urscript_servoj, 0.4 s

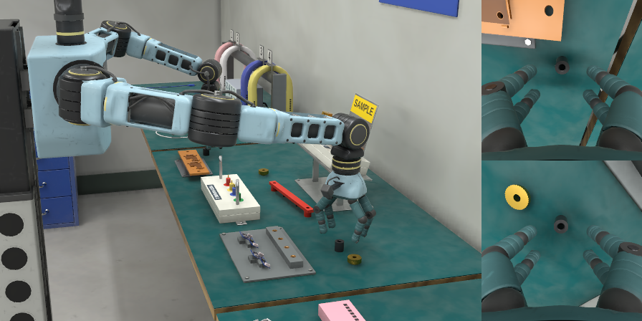R joints 85 38 -98 56 -87 78 68, 599 -315 843, 1 0 -100, -65 76 0, 60, tips 19 -38 131, 19 38 131, -19 38 131, -19 -38 131. L joints 108 75 -125 99 -88 71 118, 446 409 843, 0 0 -100, -10 100 0, 60, tips 19 38 131, 19 -38 131, -19 -38 131, -19 38 131. Torso joints 659. Base. Camera 81 -1548 1436, 22 92 -31, 97 -23 0
servoj([1.4839, 0.6584, -1.7085, 0.9749, -1.5240, 1.3670, 1.1810]) # right
rq_move(118) # right
set_thumb([0.019, -0.038, 0.131]) # right
set_index([0.019, 0.038, 0.131]) # right
set_middle([-0.019, 0.038, 0.131]) # right
set_ring([-0.019, -0.038, 0.131]) # right
servoj([1.8804, 1.3015, -2.1852, 1.7273, -1.5372, 1.2461, 2.0631]) # left
rq_move(118) # left
set_thumb([0.019, 0.038, 0.131]) # left
set_index([0.019, -0.038, 0.131]) # left
set_middle([-0.019, -0.038, 0.131]) # left
set_ring([-0.019, 0.038, 0.131]) # left
set_torso([0.659])
set_base([0.000, 0.000, 0.0000])

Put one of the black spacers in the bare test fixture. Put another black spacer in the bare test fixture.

servoj([1.4434, 0.6323, -1.7119, 0.9293, -1.5273, 1.3288, 1.1636]) # right
rq_move(181) # right
set_thumb([0.019, -0.023, 0.131]) # right
set_index([0.019, 0.024, 0.131]) # right
set_middle([-0.019, 0.023, 0.131]) # right
set_ring([-0.019, -0.023, 0.131]) # right
servoj([1.8252, 1.2679, -2.1957, 1.6873, -1.5369, 1.1822, 2.0570]) # left
rq_move(181) # left
set_thumb([0.019, 0.023, 0.131]) # left
set_index([0.019, -0.024, 0.131]) # left
set_middle([-0.019, -0.024, 0.131]) # left
set_ring([-0.019, 0.023, 0.132]) # left
set_base([0.000, 0.000, 0.0001])
